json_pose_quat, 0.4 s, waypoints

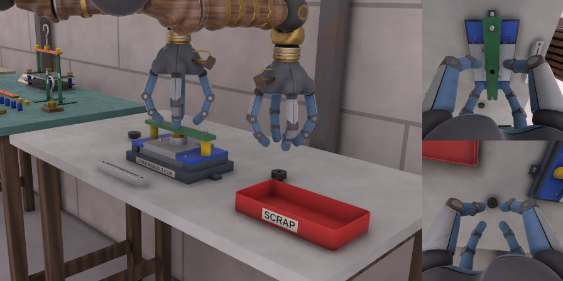R 693 -335 98, 0 0 -100, 59 81 0, 52, tips 0 -36 179, 35 0 179, 0 36 179, -36 0 179. L 578 -105 124, 0 0 -100, -71 -71 0, 69, tips 0 45 179, 45 0 179, 0 -44 179, -45 0 179. Camera -178 -999 392, 67 69 -27, 72 -69 2
{"right": {"position": [0.693, -0.335, 0.098], "rotation": [0.001, 0.311, 0.950, 0.000], "gripper": 0.052, "thumb": [0.000, -0.036, 0.179], "index": [0.035, 0.000, 0.179], "middle": [0.000, 0.036, 0.179], "ring": [-0.036, 0.000, 0.179]}, "left": {"position": [0.578, -0.105, 0.124], "rotation": [0.001, -0.924, 0.381, 0.001], "gripper": 0.069, "thumb": [0.000, 0.045, 0.179], "index": [0.045, 0.000, 0.179], "middle": [0.000, -0.044, 0.179], "ring": [-0.045, 0.000, 0.179]}}

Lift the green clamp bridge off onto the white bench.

{"right": {"ring": [-0.036, 0.000, 0.178]}, "left": {"position": [0.578, -0.105, 0.099], "gripper": 0.058, "thumb": [0.000, 0.037, 0.179], "index": [0.037, 0.000, 0.179], "middle": [0.000, -0.036, 0.179], "ring": [-0.037, 0.000, 0.179]}}
